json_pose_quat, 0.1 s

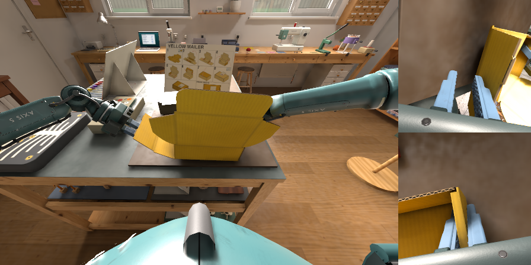R 523 -138 40, 51 9 -85, 3 -100 -9, 9. L 462 197 83, 2 -72 -69, 2 -69 72, 24. Base. Head 0 42. Camera 113 0 408, 74 0 -67, 0 -100 0
{"right": {"position": [0.523, -0.138, 0.040], "rotation": [0.046, -0.963, -0.004, -0.266], "gripper": 0.009}, "left": {"position": [0.462, 0.197, 0.083], "rotation": [0.392, 0.920, 0.016, 0.006], "gripper": 0.024}, "base": [0.000, 0.000, 0.000], "head": [0.001, 0.732]}

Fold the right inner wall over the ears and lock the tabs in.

{"right": {"position": [0.523, -0.136, 0.039], "rotation": [0.012, -0.963, -0.014, -0.270], "gripper": 0.000}, "left": {"position": [0.467, 0.174, 0.089], "rotation": [0.451, 0.892, 0.014, 0.009], "gripper": 0.058}}
